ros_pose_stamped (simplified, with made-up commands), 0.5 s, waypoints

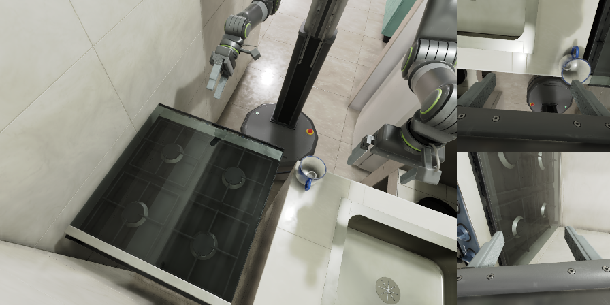R 506 -238 171, 87 1 -49, 49 0 87, 89. L 641 235 253, 0 0 -100, 0 -100 0, 110. Camera 1006 -5 748, -47 -16 -87, -38 92 4
right_pose: {position: {x: 0.5060, y: -0.2379, z: 0.1712}, orientation: {x: 0.608, y: 0.612, z: 0.360, w: 0.357}}
right_gripper: {position: 0.0893}
left_pose: {position: {x: 0.6409, y: 0.2351, z: 0.2532}, orientation: {x: -1.000, y: 0.000, z: 0.001, w: 0.000}}
left_gripper: {position: 0.1100}

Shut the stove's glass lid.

finished: true
